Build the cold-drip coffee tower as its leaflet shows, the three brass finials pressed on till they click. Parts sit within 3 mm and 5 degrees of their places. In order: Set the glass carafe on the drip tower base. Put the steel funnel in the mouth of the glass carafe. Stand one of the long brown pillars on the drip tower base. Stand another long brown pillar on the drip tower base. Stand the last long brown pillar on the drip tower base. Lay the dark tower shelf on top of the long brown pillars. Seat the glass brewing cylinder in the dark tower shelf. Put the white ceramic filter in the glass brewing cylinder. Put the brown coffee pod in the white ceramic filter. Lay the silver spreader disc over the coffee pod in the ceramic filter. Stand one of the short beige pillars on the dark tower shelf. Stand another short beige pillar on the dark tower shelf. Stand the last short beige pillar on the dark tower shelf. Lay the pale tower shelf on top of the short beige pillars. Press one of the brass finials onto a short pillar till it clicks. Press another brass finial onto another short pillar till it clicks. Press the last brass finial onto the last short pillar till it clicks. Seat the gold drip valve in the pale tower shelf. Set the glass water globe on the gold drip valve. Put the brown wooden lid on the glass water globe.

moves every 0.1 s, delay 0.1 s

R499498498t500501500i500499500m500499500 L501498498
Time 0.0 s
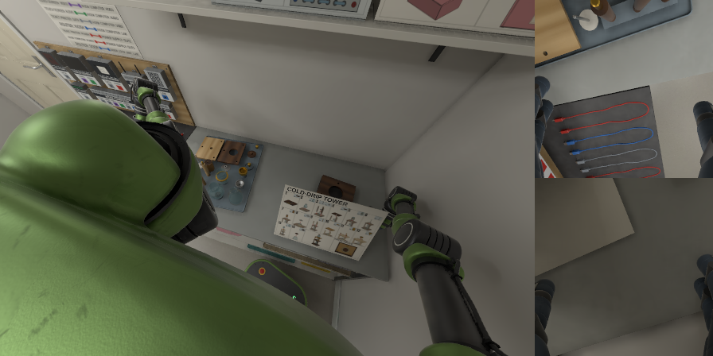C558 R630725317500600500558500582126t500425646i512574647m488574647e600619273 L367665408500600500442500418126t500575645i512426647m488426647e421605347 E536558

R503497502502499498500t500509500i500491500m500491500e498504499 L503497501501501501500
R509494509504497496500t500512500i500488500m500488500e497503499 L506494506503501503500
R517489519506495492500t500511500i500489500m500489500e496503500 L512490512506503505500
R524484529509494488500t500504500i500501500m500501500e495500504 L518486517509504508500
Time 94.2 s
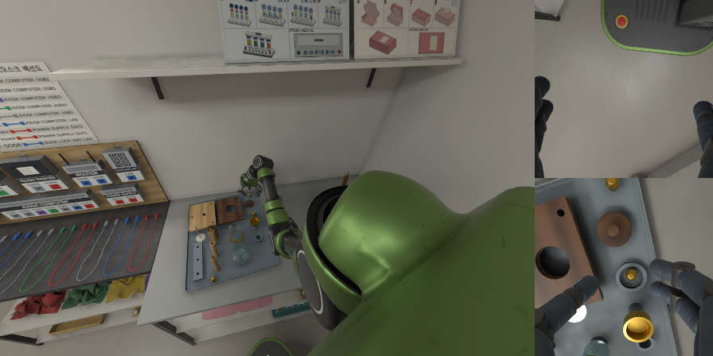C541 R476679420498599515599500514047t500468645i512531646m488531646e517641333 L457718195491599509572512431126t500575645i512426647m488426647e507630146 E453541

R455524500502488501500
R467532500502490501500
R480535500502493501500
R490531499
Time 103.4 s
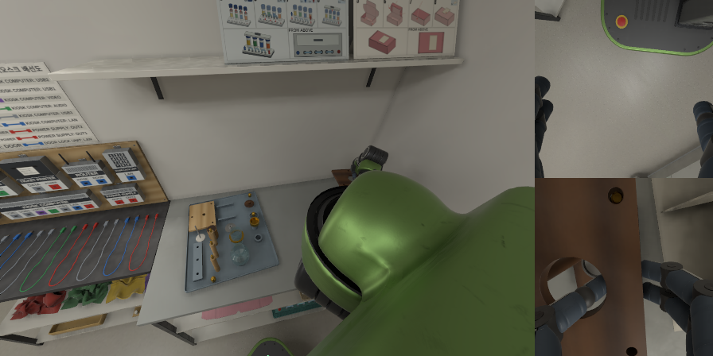C541 R619656415517599502506501400025t500479644i512521646m488521646e568635330 L457718195491599509572513431126t500575645i512426647m488426647e507630146 E453541

R499504499
R499505499
R499505499
R499505499
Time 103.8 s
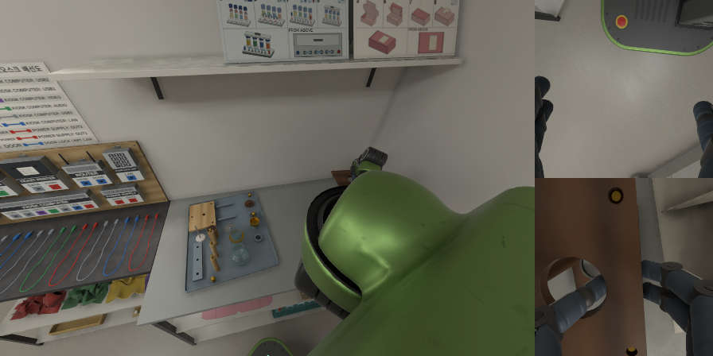C541 R619658415517599502506501400025t500479644i512521646m488521646e567636330 L457718195491599509572513431126t500575645i512426647m488426647e507630146 E453541

R499505499
R499506499
R499506499
R499506499
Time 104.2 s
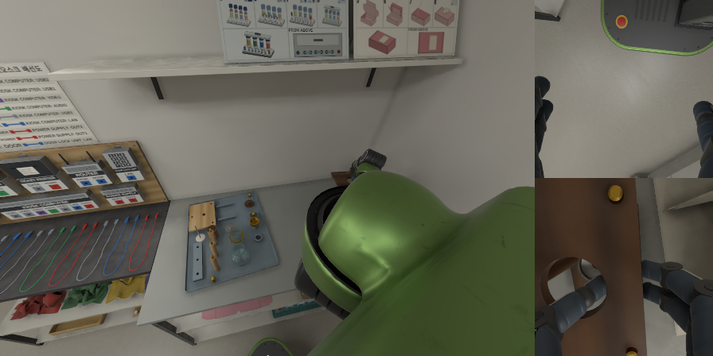C541 R619660415517599502506501400025t500479644i512521646m488521646e567637329 L457718195491599509572513431126t500575645i512426647m488426647e507630146 E453541

R500505499
R500503499
R500501499
R499500499
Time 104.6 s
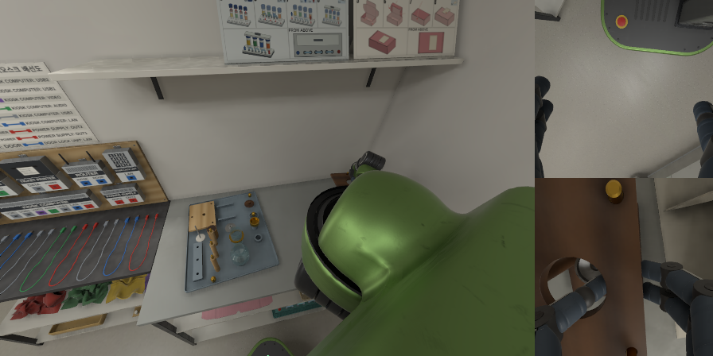C541 R619662415517599502506501400025t500479644i512521646m488521646e567637329 L457718194491599509572513431126t500575645i512426647m488426647e507630146 E453541

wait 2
R499500500t500512496i500490497m500489497
Rt500501500i500499500m500499500
Rt500499500i500501500m500501500
Rt500498500i500503500m500503500
Rt500497500i500504500m500504500
Rt500493500i500507500m500507500
Rt500493500
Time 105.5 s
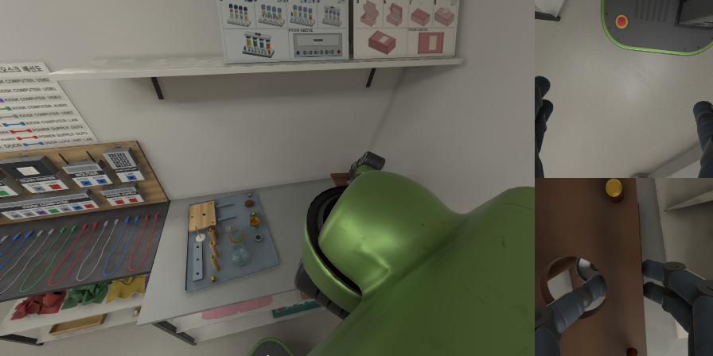C541 R619663416517599502506501400032t500476645i512525646m488525646e567637329 L457718195491599509572513431126t500575645i512426647m488426647e507630146 E453541

hold
hold
Rt500498500
R499493499
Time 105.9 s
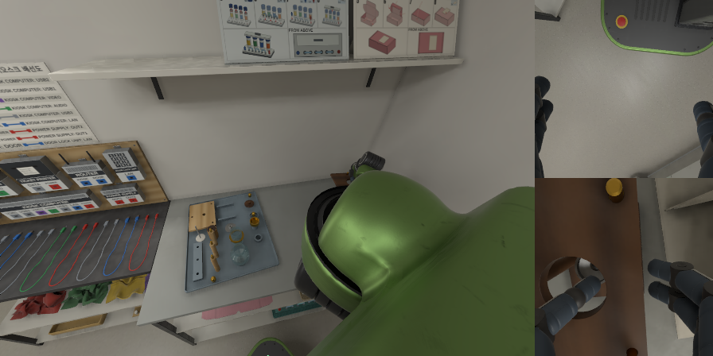C541 R619662415517599502506501400044t500469645i512530646m488530646e567637329 L457718195491599509572513431126t500575645i512426647m488426647e507630146 E453541

R499483499t500499501
R496472499t500491501i500509501m500509501
R491464498500499500500t500487500i500513500m500513500
R480466497500496501500t500489500i500512500
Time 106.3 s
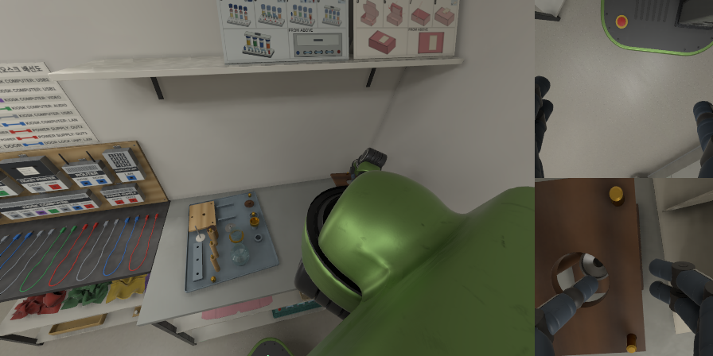C541 R618655415517599503507501400057t500462646i512536647m488536647e567636330 L457718195491599509572513431126t500575645i512426647m488426647e507630146 E453541

R469475496500494501500i500507500
R457487495499492501500
R447496494499491501500
R439500494499489502500
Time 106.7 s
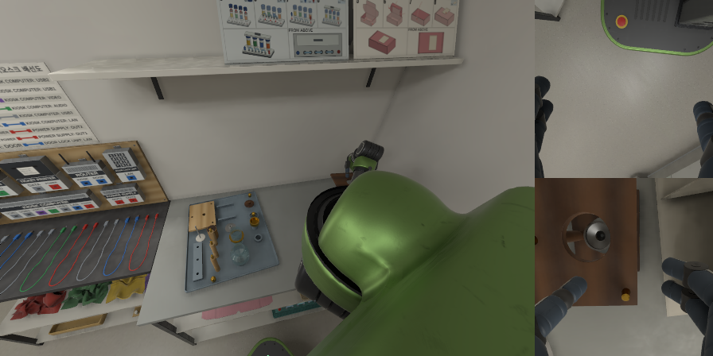C541 R605649414516599504515501401069t500456645i512543647m488543646e562638330 L457718195491599509572513431126t500575645i512426647m488426647e507630146 E453541

R435502494499489502500
R434503493499488503500
R434503492499488503500
R434503492499488503500
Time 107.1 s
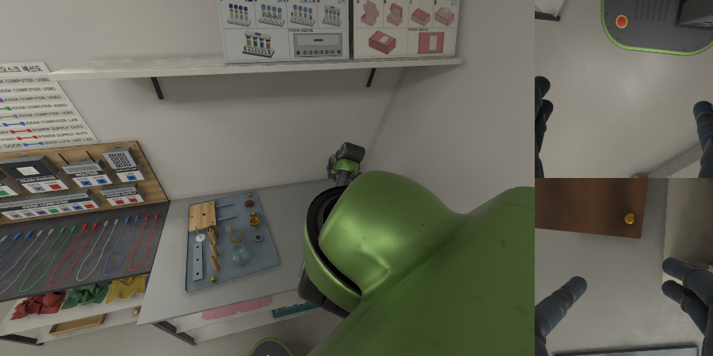C541 R582650412513599505529501404069t500456645i512543647m488543646e553644327 L457718195491599509572513431126t500575645i512426647m488426647e507630146 E453541

R434503491499488502500
R434503489499488502500
R434503487499489502500
R435503485499489502500
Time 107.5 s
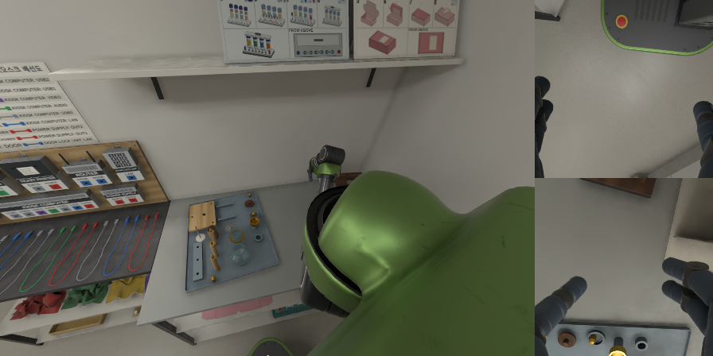C541 R559651409510599506543501410069t500456645i512543647m488543646e544648324 L457718195491599509572513431126t500575645i512426647m488426647e507630146 E453541

R435503484499488502500
R436503481498488502500
R437503479498488502500
R437503477498488502500
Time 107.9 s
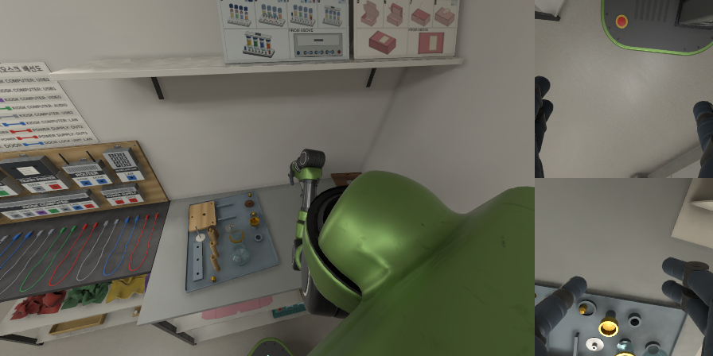C541 R536652403507600505555500417069t500456645i512543647m488543646e536651319 L457718195491599509572513431126t500575645i512426647m488426647e507630146 E453541

R438503475499488502500
R439503473499488502500
R440503471498489502500
R441503469498488502500
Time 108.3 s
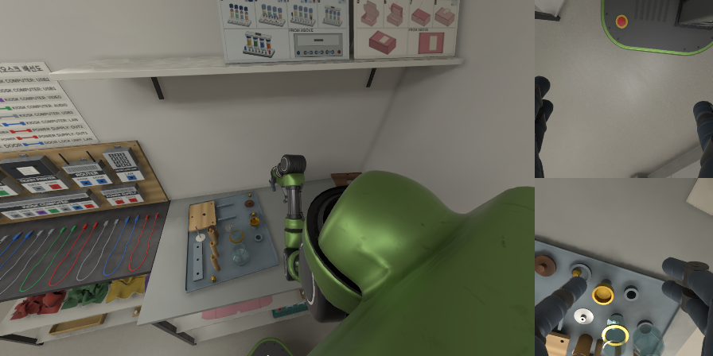C541 R514654394505600505567500426069t500456645i512543647m488543646e529654314 L457718195491599509572513431126t500575645i512426647m488426647e507630146 E453541

R441503468498488502500
R442503467498488502500
R442503466498489502500
R443504466498489502500
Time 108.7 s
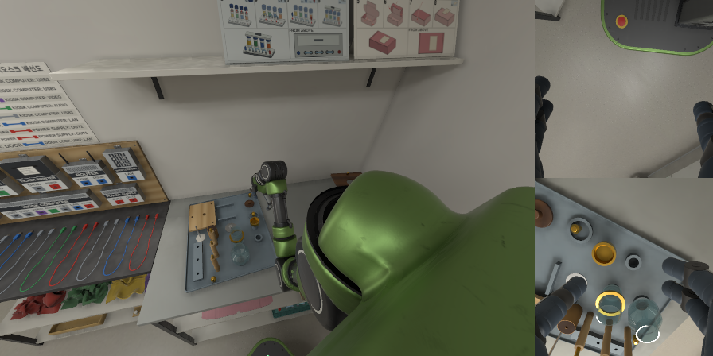C541 R494655383503600503577500436069t500456645i512543647m488543646e523656308 L457718195491599509572513431126t500575645i512426647m488426647e507630146 E453541

R443505466498488502500
R446510468498488502500
R450521470498488502500
R460533476498490501500
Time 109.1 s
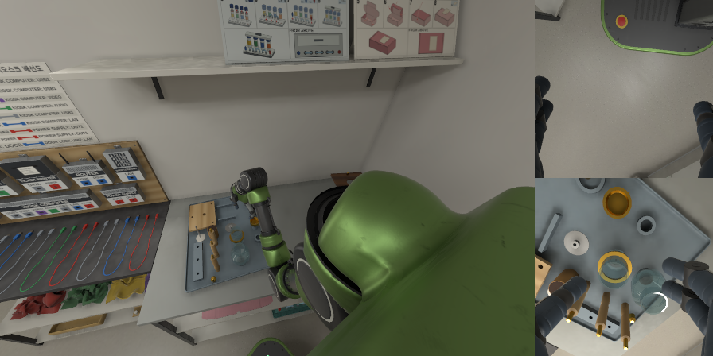C541 R474659372501600501585500448069t500456645i512543647m488543646e519657303 L457719195491599509572513431126t500575645i512426647m488426647e507630146 E453541

R472543483499493501500
R484544490499496501500
R493538495500498501500
R499525498
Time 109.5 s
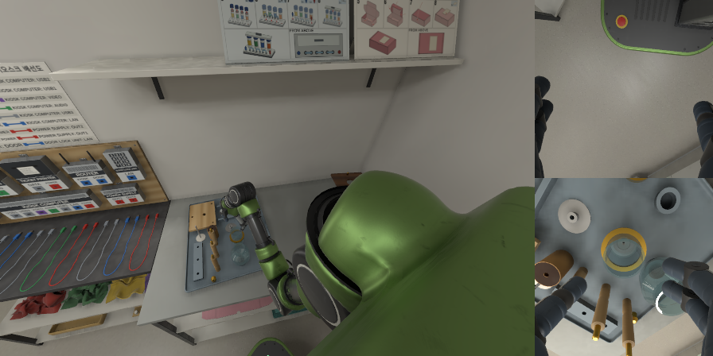C541 R466673368501600500588499453070t500456645i512543647m488543646e520659296 L457719195491599509572513431126t500575645i512426647m488426647e507630146 E453541

R501513499
hold
hold
hold
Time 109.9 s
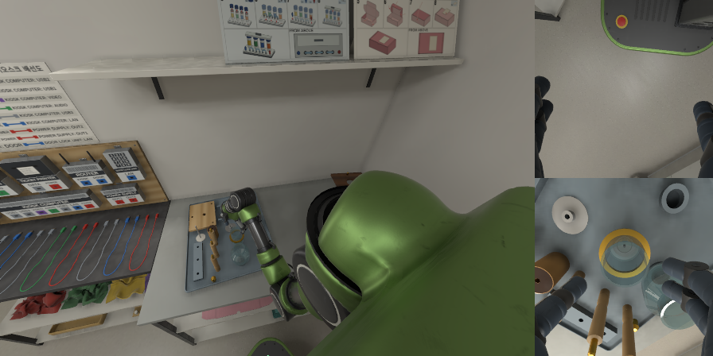C541 R466677368500600500589500454070t500456645i512543647m488543646e521660294 L457719195491599509572513431126t500575645i512426647m488426647e507630146 E453541

hold
hold
hold
R501500500
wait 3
R500507499
R500515499
R500521499
R500522500
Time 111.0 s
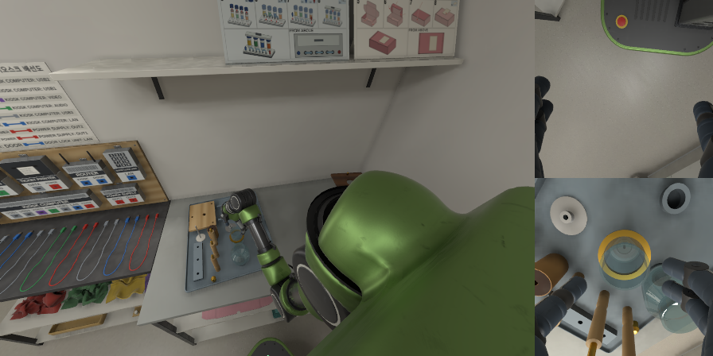C541 R467680368500600500589500454070t500456645i512543647m488543646e522660292 L457719195491599509572513431126t500575645i512426647m488426647e507630146 E453541

R500519500
R501515500
R501509500
hold
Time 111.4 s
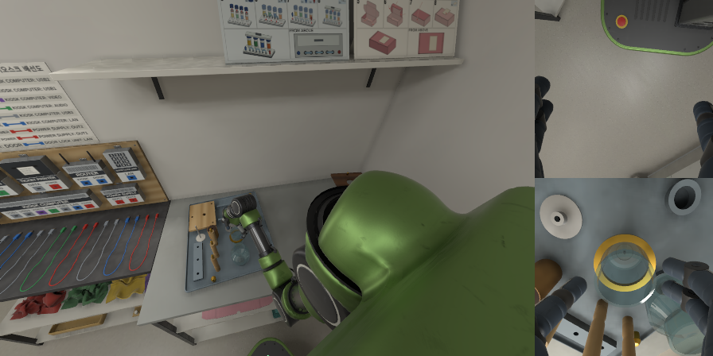C541 R467686368500600500589500454070t500456645i512543647m488543646e523661290 L457719195491599509572513431126t500575645i512426647m488426647e507630146 E453541

R500501499
Rt500504500i500496500m500496500
Rt500512500i500488500m500488500
R500499500t500512500m500488500
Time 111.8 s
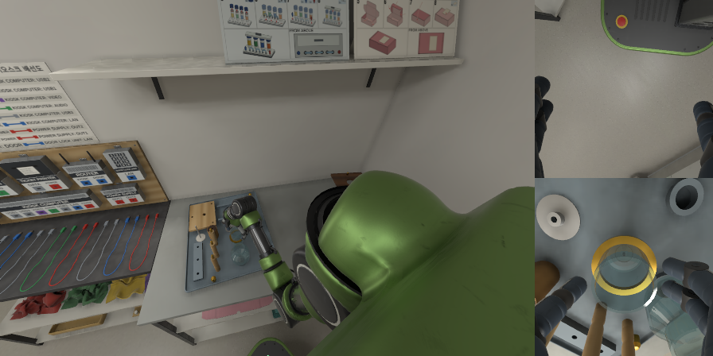C541 R467687368500600500589500454067t500458645i512542647m488542646e524661290 L457719195491599509572513431126t500575645i512426647m488426647e507630146 E453541

Rt500511500i500489500m500489500
Rt500504499i500497499m500497499
Rt500509498i500494499m500495499
Rt500514496i500490498m500491498
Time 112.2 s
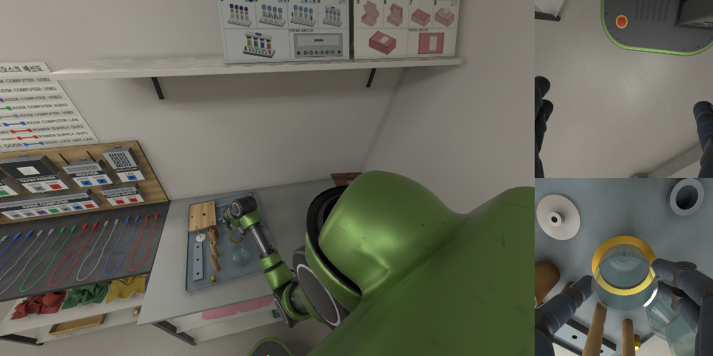C541 R467687368500600500589500454049t500467645i512533647m488533646e524661290 L457719195491599509572513431126t500575645i512426647m488426647e507630146 E453541

Rt500514496i500489497m500489498
Rt500515497i500486498m500487498
Rt500514497i500486497
hold
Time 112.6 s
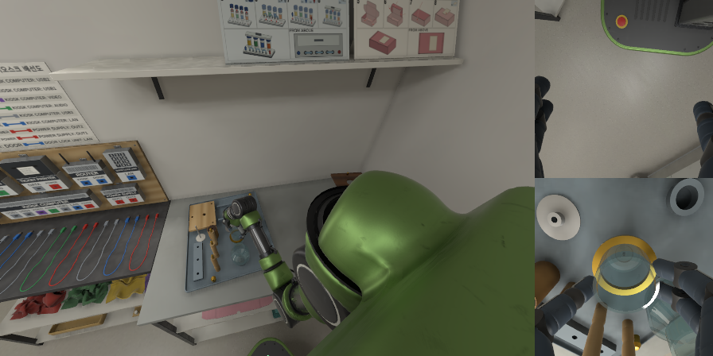C541 R467687368500600500589500454047t500468645i512533647m488532646e524661290 L457718195491599509572513431126t500575645i512426647m488426647e507630146 E453541

hold
R500489499
R501478500
R505464502500501500500
